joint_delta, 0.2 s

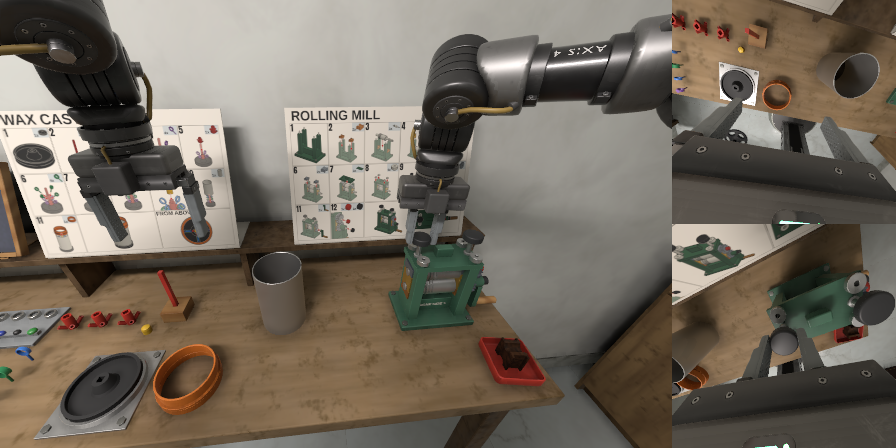R joints 135 22 -122 93 -75 40 165, 535 -218 217, 0 0 -100, -17 -99 0, 35. L joints 148 22 -126 97 -76 51 154, 486 227 292, 0 0 -100, 0 -100 0, 110. Torso joints 599. Base. Camera 140 -8 498, 85 -8 -52, -10 -100 0

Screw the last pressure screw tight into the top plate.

R501496498500498500495512 B500500500
